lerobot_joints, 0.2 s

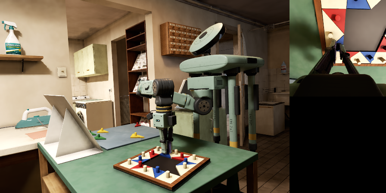R joints 29 109 -87 99 -71 91 147, 693 194 34, 0 0 -100, 97 23 0, 9. Torso joints 580. Base. Camera 1194 773 294, -58 -81 -6, -81 58 -5
{"j1.pos": 28.8, "j2.pos": 108.6, "j3.pos": -86.6, "j4.pos": 98.6, "j5.pos": -71.2, "j6.pos": 90.6, "j7.pos": 147.2, "grip.pos": 7, "t1.pos": 580.3, "forward.pos": 0.0, "left.pos": 0.0, "turn_left.pos": 0.0}

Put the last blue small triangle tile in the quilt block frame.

{"j1.pos": 28.7, "j2.pos": 108.6, "j3.pos": -86.6, "j4.pos": 98.5, "j5.pos": -71.2, "j6.pos": 90.6, "j7.pos": 147.2, "grip.pos": 20, "t1.pos": 580.3, "forward.pos": 0.2, "left.pos": -0.2, "turn_left.pos": 0.0}
